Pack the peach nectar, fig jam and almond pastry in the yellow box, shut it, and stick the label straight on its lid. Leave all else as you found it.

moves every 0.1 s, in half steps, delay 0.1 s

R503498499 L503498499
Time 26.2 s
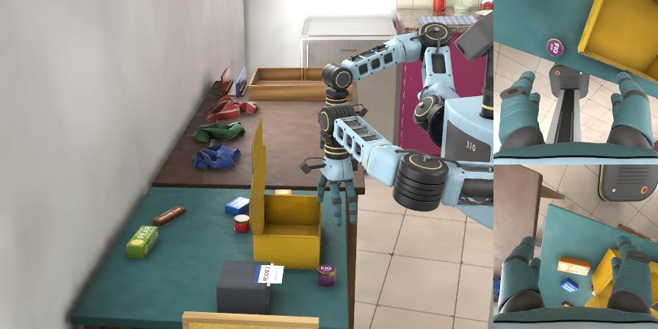C522 R554688727500600500523500403111t519434631i519566631m481566631r481434631e626617749 L544688631500600500478500597112t519566631i519434631m481434631r481566631e576643562

B503496497
B510485491
L500500500 B518471483
B524462478
B524462477
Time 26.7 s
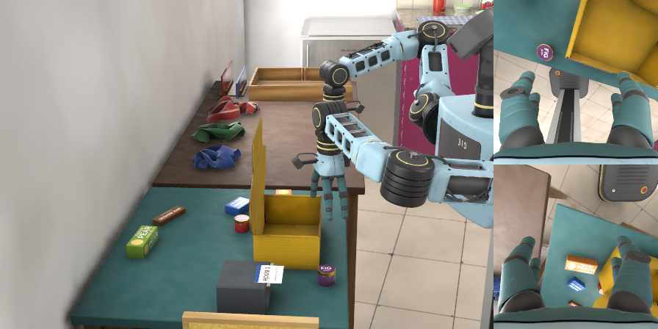C522 R552688735500600500519500402111t519434631i519566631m481566631r481434631e624617754 L538688640500600501481499598112t519566631i519434631m481434631r481566631e569643569

B519470482
B510484491
hold
hold
hold
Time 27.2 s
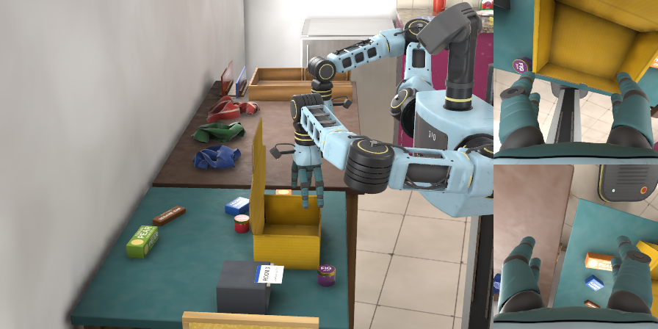C522 R547688749500600500515500401111t519434631i519566631m481566631r481434631e620616765 L529688654500600500485500599112t519566631i519434631m481434631r481566631e555643582

hold
hold
hold
hold
hold
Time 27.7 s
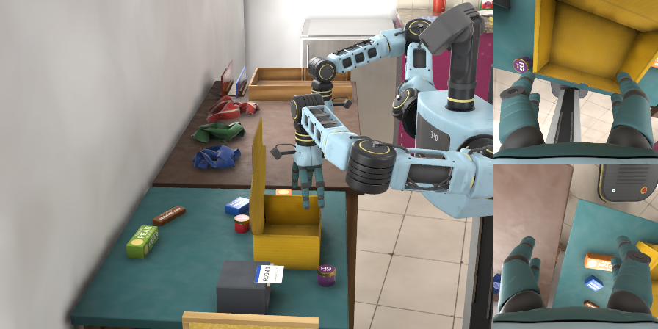C522 R546689749500600500515499401111t519434631i519566631m481566631r481434631e619617765 L529688654500600500485500599112t519566631i519434631m481434631r481566631e556643583

hold
hold
R475504495500492500500t500503500i500497500m500497500r500503500 L501504491500476500500t500497500i500504500m500504500r500496500
R448506490500484500500t500512500i500488500m500488500r500512500 L499508481500450500500t500488500i500512500m500512500r500488500
R412512483500474500500t500512500 L498512468500418500500t500488500i500512500m500512500r500488500
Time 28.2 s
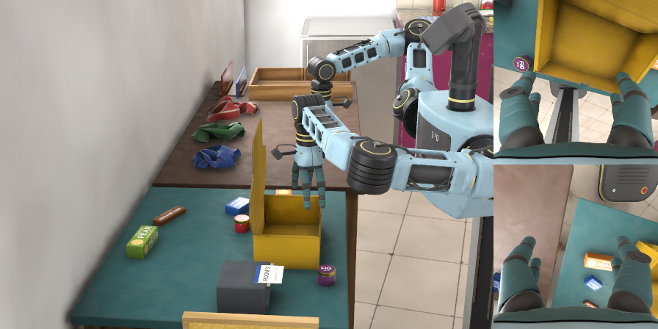C522 R545689748500600500517500402111t519436631i519564631m481564631r481436631e619617766 L529688653500600500479500598111t519564631i519436631m481436631r481564631e556643583

R388516481500466500500t500511500i500489500m500489500r500511500 L495516465500400500500t500489500i500511500m500511500r500489500
R387518480501466503500t500509499i500490499m500490499r500510499e375584531 L495516465500398500500t500489500i500511500m500511500r500489500
R396516480501468503500t500508500i500488501m500488501r500512501e388586520 L496516467500406500500t500489500i500511500m500511500r500489500
R405514484501472503500t500504500i500497500m500497500r500503500e405548500 L498514468500412500500t500489500i500511500m500511500r500489500
R404514485499472502500t500511500i500485500m500485500r500515500e406498475 L499512467500410500500t500491500i500511500m500511500r500489500
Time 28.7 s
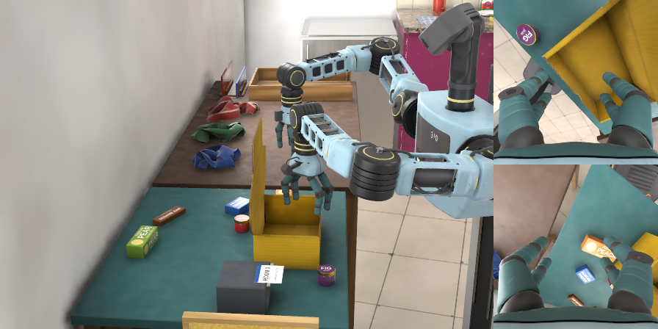C522 R522692745501600500540500408076t519454631i519546632m481546632r481454632e595630773 L527692647500600500422500562074t519544631i519454631m481454631r481546631e557644576

R396516483499470502500t500499500i500501499m500501499r500499499 L498514464500406500500t500495500
R385518474501464503500t500497500 L497516461500398500500t500499500i500501500m500501500r500499500
R376520467500460504500 L498520457500390500500t500494499i500509499m500509499r500491499
R382526445500456504500 L510526436500396500500t500482496i500526494m500526494r500474494
R399532420500454504500 L525532410500412500500t500499500i500501500m500501500r500499500
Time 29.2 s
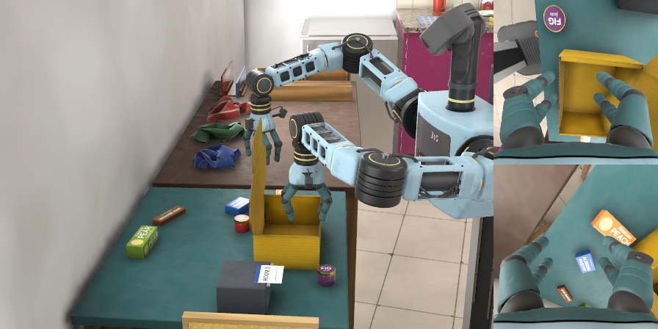C522 R499696741502600500560499420075t519454631i519546631m481546631r481454631e573625763 L526695639500600500400500494053t519534631i519466631m481466631r481534631e558645570

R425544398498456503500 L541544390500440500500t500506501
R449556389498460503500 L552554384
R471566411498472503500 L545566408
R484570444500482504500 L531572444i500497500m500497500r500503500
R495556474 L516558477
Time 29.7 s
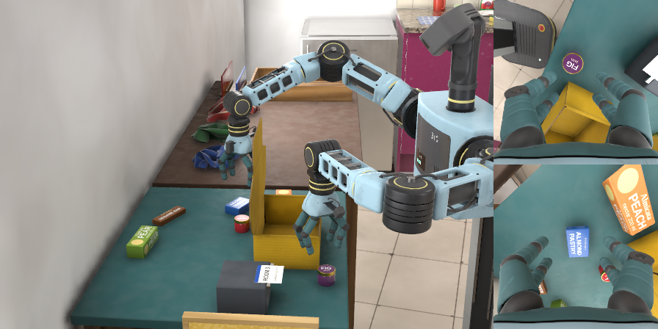C522 R485707723501600500580499439076t519453631i519546631m481546631r481454631e555627747 L534706618499600501408499460056t519536631i519465631m481465631r481535631e568649551

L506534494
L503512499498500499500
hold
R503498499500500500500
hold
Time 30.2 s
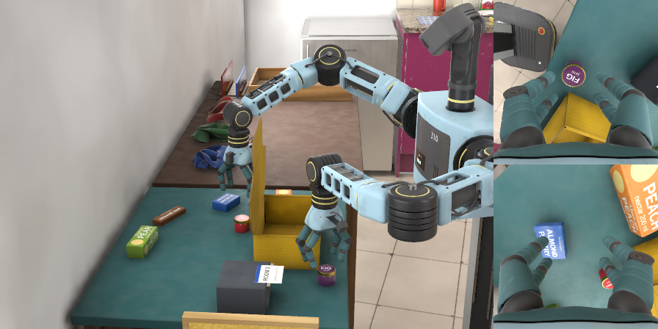C522 R485712721500600500581500441076t519453631i519546631m481546631r481454631e552629745 L535712616500600500408500461057t519536631i519464631m481464631r481536631e570652548

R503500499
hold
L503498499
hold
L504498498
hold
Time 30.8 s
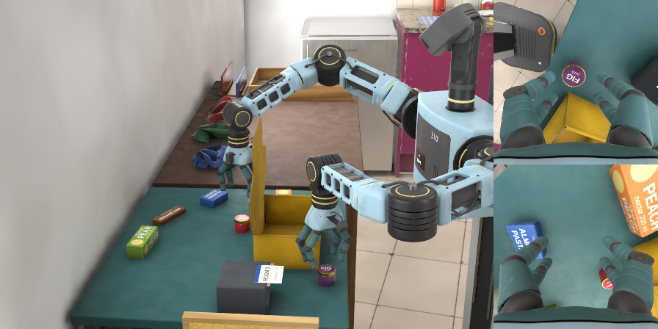C522 R485713721500600500581500441076t519453631i519546631m481546631r481454631e552630745 L535712616500600500408500461057t519536631i519464631m481464631r481536631e570652548

hold
L503498499
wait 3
L504500498 B501499500
L509500493 B502497500
L512500491 B504495500
L514500488 B505494500
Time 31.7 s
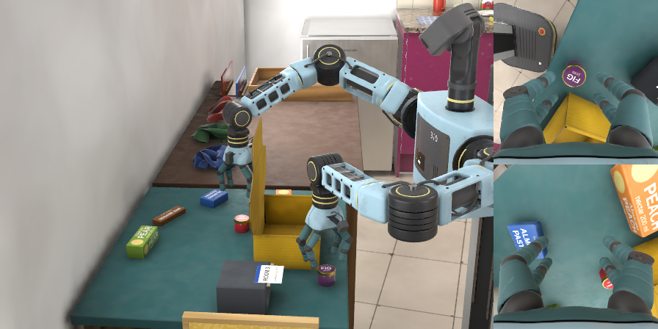C522 R484712721500600500581500441076t519453631i519546631m481546631r481454631e552630746 L535712616500600500408500461057t519536631i519464631m481464631r481536631e570652548

L518498485 B507493500
L522498483 B508491500
L527498478 B509490500
L528500479 B509489500
L530500476 B510488500
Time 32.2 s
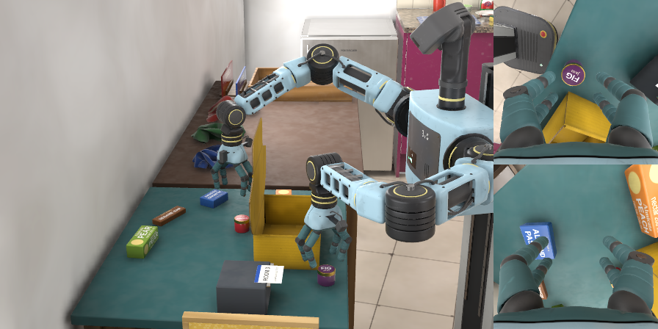C522 R480713725500600500581500441076t519453631i519546631m481546631r481454631e548630749 L535712617500600500408500461057t519536631i519464631m481464631r481536631e569652548

L531500474 B511488500
L531500474 B511488500
L531500474 B511488500
L532498473 B510488500
L531498474 B510488500
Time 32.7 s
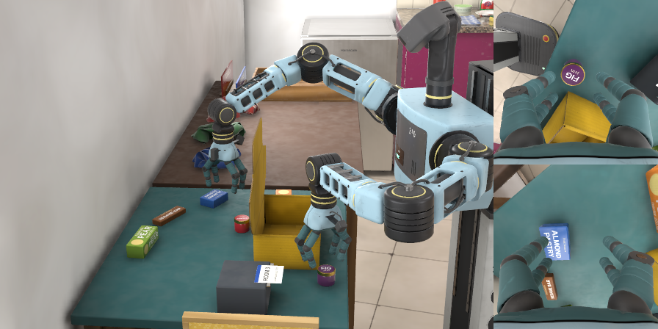C522 R473713731500600500581500441076t519453631i519546631m481546631r481454631e541630755 L535712617500600500408500461057t519536631i519464631m481464631r481536631e568652548

L530498476 B509489500
L527500478 B509490500
L525500482 B508491500
L521500484e517496487 B507492500
L517500487e517490491 B505494501
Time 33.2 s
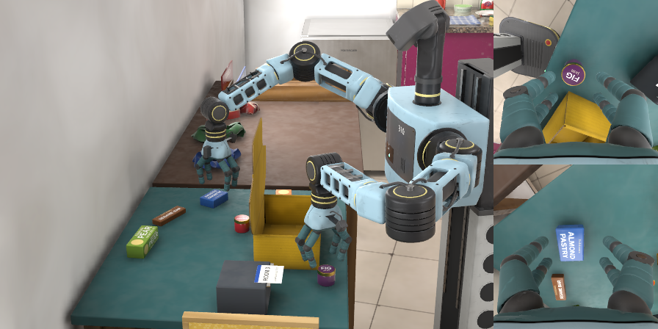C522 R468713735500600500581500441076t519453631i519546631m481546631r481454631e536630759 L535712617500600500408500461057t519536631i519464631m481464631r481536631e569653548

L513498489e510496494 B503496500
L510498492e508498495 B502497500
L508498495
hold
hold
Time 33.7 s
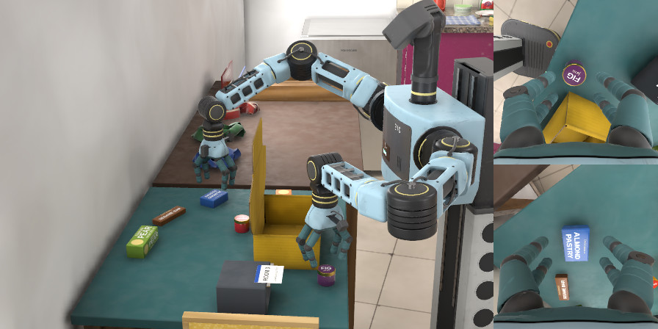C522 R466712737500600500581500441076t519453631i519546631m481546631r481454631e534629761 L535712617500600500408500461057t519536631i519464631m481464631r481536631e569652549

hold
R503518499500498500500 L506512497
R502536497500496500500 L509526493
R502550497 L510536492
R502548497 L507536492
R503532499499498502500 L506526497
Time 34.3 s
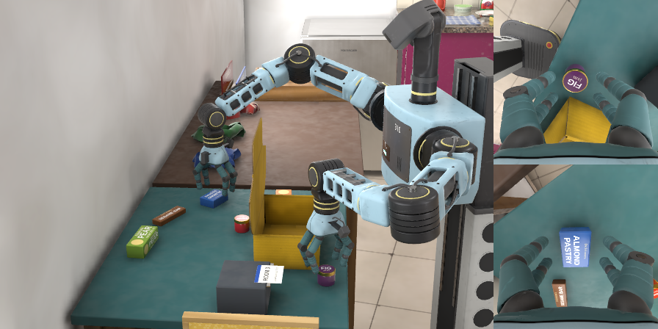C522 R466718736500600500582500443076t519453631i519546631m481546631r481454631e532631760 L536716616500600500408500461057t519536631i519464631m481464631r481536631e570653548

R503516499
hold
hold
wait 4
R504496500
hold
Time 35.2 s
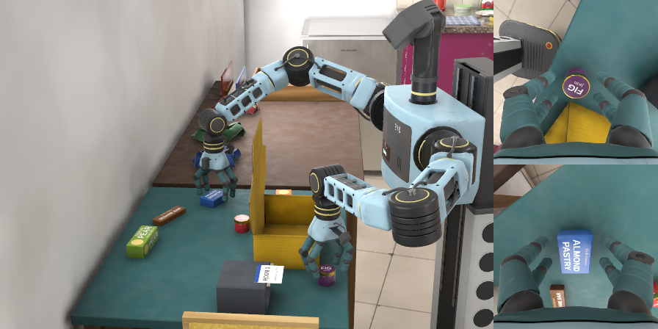C522 R466722736500600500583500444076t519453631i519546631m481546631r481454631e531633760 L537719615500600500408500461057t519536631i519464631m481464631r481536631e571654548

hold
hold
hold
R500508500t500504500i500494500m500494500r500506500 L501512498t500495500i500505500m500505500r500495500
R500518500 L501526498
R502520501t500504500 L503530499t500495500i500505500m500505500r500495500
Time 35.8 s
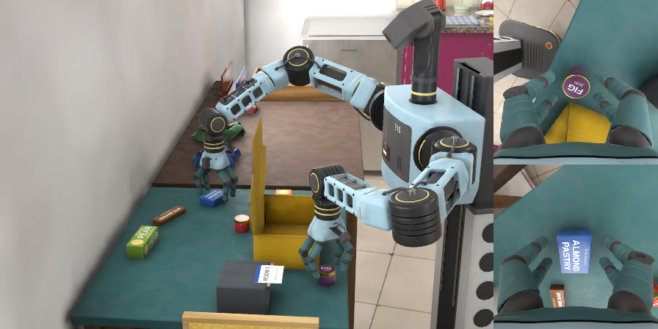C522 R466722736500600500582500443075t519454631i519545631m481545631r481455631e532633760 L537719615500600500408500461055t519535631i519464631m481464631r481536631e571654548

R503516499t500504500i500495500m500495500r500505500 L502524501t500495500i500505500m500505500r500495500
R503508499t500505500i500495500m500495500r500505500 Lt500495500i500505500m500505500r500495500
Rt500505500i500495500m500495500r500505500 Lt500495500i500505500m500505500r500495500
Rt500505500i500495500m500495500r500505500 Lt500495500i500506500m500505500r500495500
Rt500505500i500495500m500495500r500505500 L501500498t500495500i500506500m500506500r500494500
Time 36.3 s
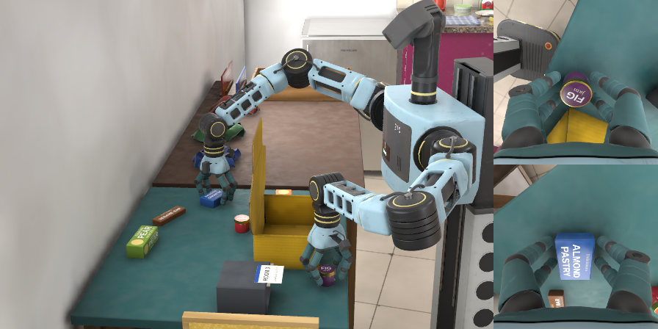C522 R466725736500600500582500443059t519462631i519537631m481537631r481463631e531635760 L537724615500600500408500461039t519527631i519472631m481472631r481528631e570656548

Rt500505500i500495500m500495500r500505500 Lt500495500i500506500m500506500r500494500
Rt500505500i500495500m500495500r500505500 Lt500495500i500506500m500506500r500494500
Rt500505500i500495500m500495500r500505500 Lt500495500i500506500m500506500r500494500
Rt500502500i500497500m500497500r500503500 Lt500495500i500506500m500506500r500494500
Rt500505499i500491499m500491499r500508499 Lt500499500i500501500m500503500r500497500
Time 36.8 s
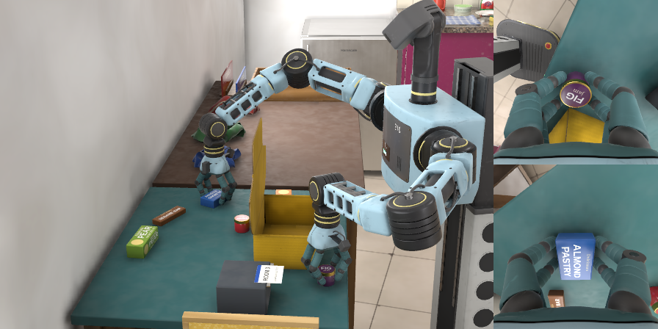C522 R466725736500600500583500443048t519468631i519533631m481533631r481467631e531635760 L537724615500600500408500461023t519520631i519480631m481480631r481520631e571656548

Rt500508498i500486497m500486497r500513497 Lt500497499i500506498m500506498r500495498
Rt500509498i500486497r500514497 Lt500494497i500511496m500511496r500490496
Lt500491496i500514494m500514494r500486494
Lt500492497i500513495m500513495r500487495
R503494499
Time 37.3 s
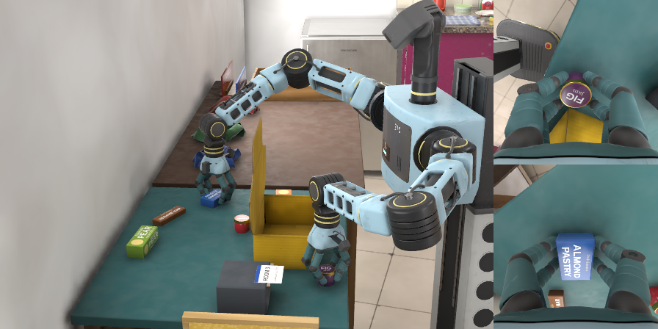C522 R466725736500600500583500443045t519469631i519531631m481531631r481469631e531635760 L537724615500600500408500461019t519517630i519483631m481482631r481518631e571656548

R503478499
R503458499 L502496501
R502440501 L503476499
R502430501 L503452499
R503424499 L503432499
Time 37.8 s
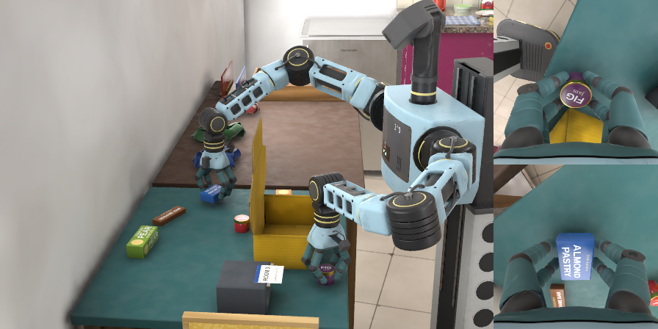C522 R466720736500600500583500443045t519469631i519531631m481531631r481469631e532632761 L537723615500600500408500461018t519517630i519483631m481482631r481518631e571656548

R503424499 L501422498
R503424499 L498416492
R503426499 L491416483
R503430499 L478420466
R503438499 L468430449e525472489
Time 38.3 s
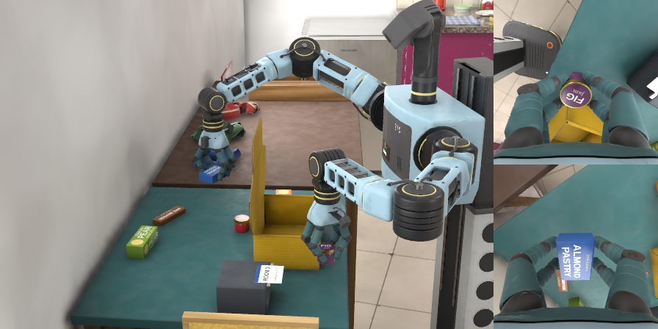C522 R466706736499600500583500444045t519469631i519531631m481531631r481469631e536627762 L536709615500600500408500461018t519517630i519483631m481482631r481518631e572651547

R503458499 L453448426
L446466415
L446482415
L454492429
L472498453
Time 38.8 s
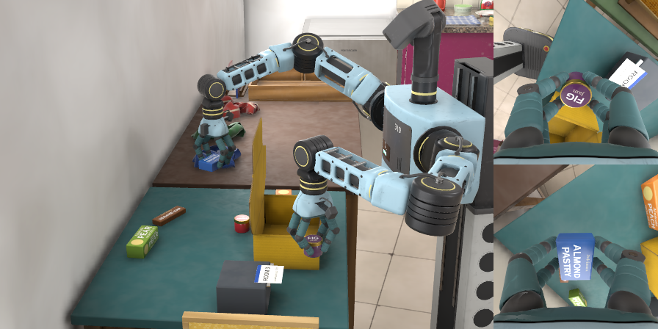C522 R467696736500600500582500443045t519469631i519531631m481531631r481469631e537624763 L526696600500600500408500461018t519517630i519483631m481483631r481518631e579647544

hold
R502498501
hold
hold
hold
hold
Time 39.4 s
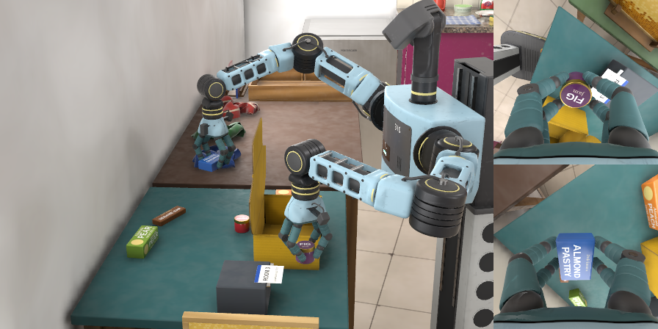C522 R466696736500600500583500444045t519469631i519531631m481531631r481469631e537624762 L522696594500600500408500461018t519517630i519483631m481483631r481518631e580648544

hold
L502500501
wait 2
L502498501 B497502497
B488507488
B475515474
B463523462
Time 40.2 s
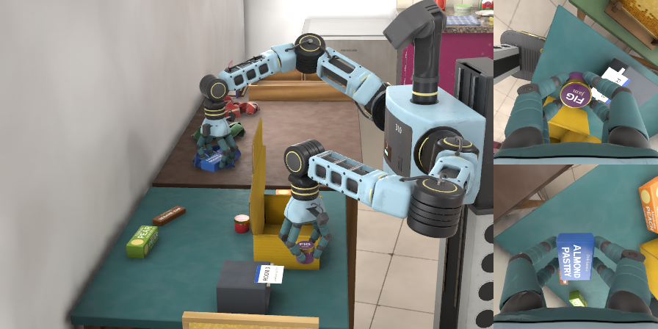C522 R468697737500600500582500442045t519469631i519531631m481531631r481469631e540624763 L522697595500600500408500462018t519517630i519483631m481483631r481518631e580648543

B454529453
B449532448
B449532447
B453530451
B460525458
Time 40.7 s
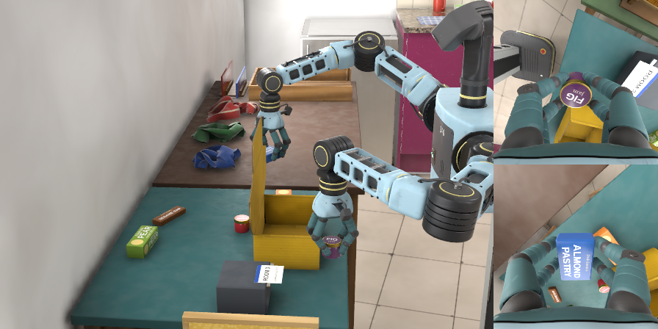C522 R512696749499600500570500428045t519469631i519531631m481531631r481469631e581624762 L539696599500600500402500479018t519517630i519483631m481483631r481518631e584648539

B470519469
B482511482
hold
hold
hold
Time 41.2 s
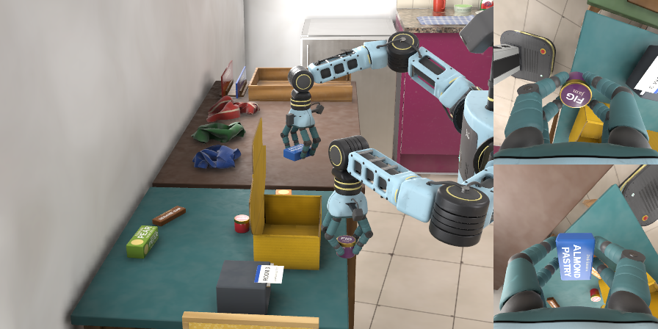C522 R530696751499600500564500423045t519469631i519531631m481531631r481469631e605624757 L545696599500600500401500487018t519517630i519483631m481483631r481518631e586648536

hold
hold
hold
Lt499494498i501512496m501513495r501488495
hold
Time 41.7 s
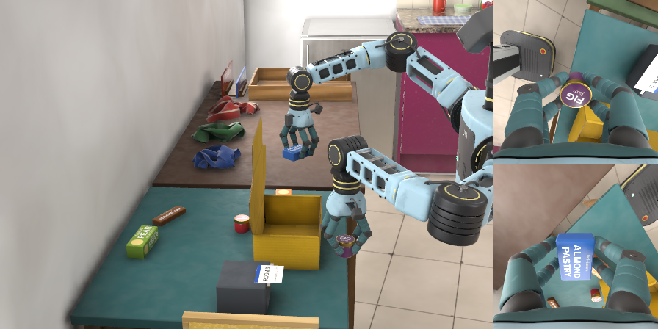C522 R530696752500600500564500423045t519469631i519531631m481531631r481469631e605624758 L545696600500600500401500487018t519517630i519483631m481483631r481518631e586648536

hold
hold
hold
hold
R507494509500504500500
